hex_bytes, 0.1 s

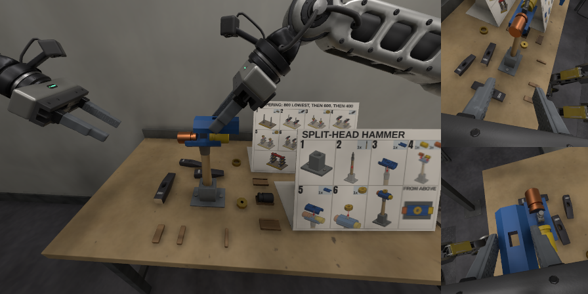R -6 131 282, -63 78 3, 6 1 100, 46. L -257 158 299, 70 70 10, 15 0 -99, 55. Base. Head -12 35. Camera 460, 0 58 82, 100 0 0

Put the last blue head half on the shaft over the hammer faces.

822838823800800800AD2800800800800800800812800800800800800
